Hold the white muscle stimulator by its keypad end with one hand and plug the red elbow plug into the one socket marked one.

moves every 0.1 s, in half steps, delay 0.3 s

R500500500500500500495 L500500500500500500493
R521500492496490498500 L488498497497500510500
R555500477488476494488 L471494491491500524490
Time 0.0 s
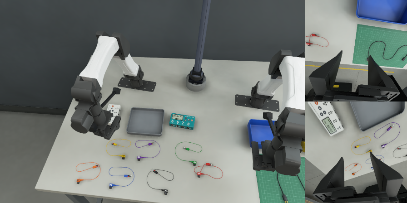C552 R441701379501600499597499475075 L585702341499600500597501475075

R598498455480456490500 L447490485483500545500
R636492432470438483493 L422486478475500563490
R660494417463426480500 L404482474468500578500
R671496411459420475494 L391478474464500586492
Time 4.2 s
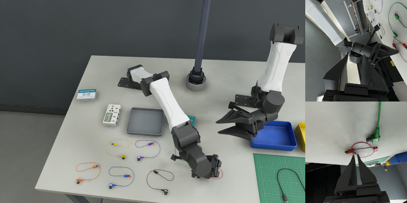C552 R540728331561577479529503596000 L545690364407501463522582447040

hold
R507518512 L498498497
R507496512506504501500 L484498492
R504466512507512502500 L471496484
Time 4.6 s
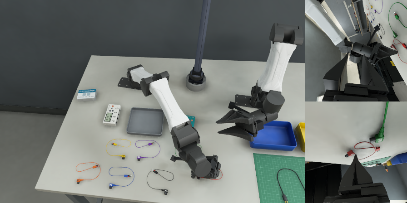C552 R540728331561576479529503596000 L545690364407501463522582447040

R501428512508522501500 L461494477
R494392512510534503500 L461492474
R471382519509548506500 L472494479
R455388533510560507500
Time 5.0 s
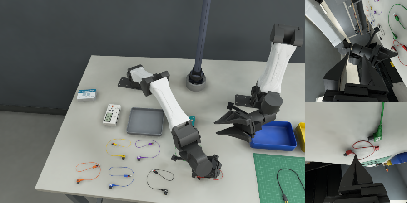C552 R541727332561577479530503595000 L542691363407501464521583448040

R440412547517568510500
R437422546514574509500
R440418537510578507500
R439418535509578508500
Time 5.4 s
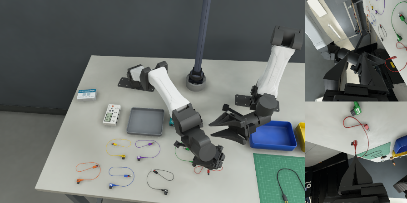C552 R539709334556577469547501588000 L538691361407501463522583448040

R441420534509576508500
R440424537510574507500 L499494496
R445436536510566507500
R452450536509556506500
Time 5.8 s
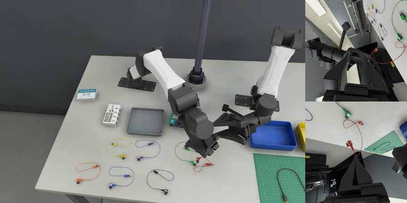C552 R531696339542580456573500569000 L538691361407501463522582448040

R461472529509540506500
hold
hold
hold
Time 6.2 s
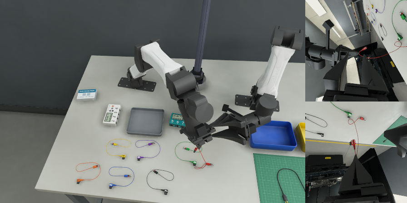C552 R525686343527581448589500546000 L538691361407501463522582448040

R493498508
hold
hold
hold
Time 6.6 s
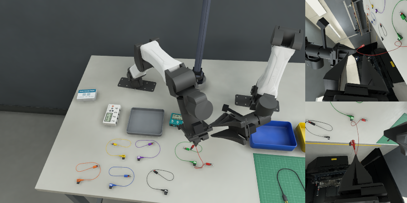C552 R523686344522583448592500539000 L538691361407501463522582448040

hold
hold
hold
hold
